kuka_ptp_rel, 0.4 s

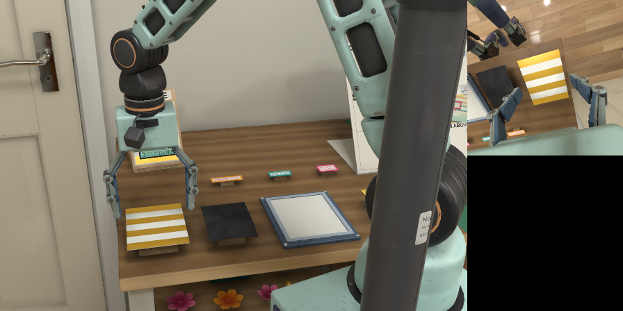R joints -33 20 -1 112 0 48 45, 403 230 875, 0 -1 -100, 24 97 -1, 114. Torso joints 263. Camera -383 443 1355, 82 -38 -43, -43 -90 0

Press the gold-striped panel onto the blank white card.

PTP_REL {A1 0.10, A2 0.51, A3 -0.01, A4 0.26, A5 0.03, A6 -0.76, A7 -0.12}
